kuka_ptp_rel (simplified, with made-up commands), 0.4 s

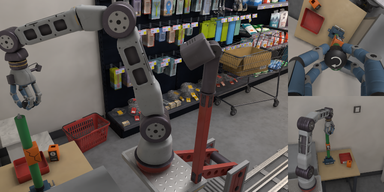R joints 34 11 94 0 74 -154, 696 -276 481, 1 0 -100, -50 86 -1, 22, tips 19 -19 146, 18 18 146, -18 19 146, -18 -20 146. Torso joints 410. Camera 770 646 926, -50 -74 -46, -83 56 0

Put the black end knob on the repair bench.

PTP_REL {A1 7.51, A2 -0.54, A3 12.23, A4 -0.04, A5 -11.54, A6 18.42}
GRIP(7.2)
SET_index({index_x 1.0, index_y -0.2, index_z -0.1})
SET_middle({middle_x 1.0, middle_y 0.3, middle_z 0.6})
SET_ring({ring_x 1.0, ring_y 0.5, ring_z -0.1})
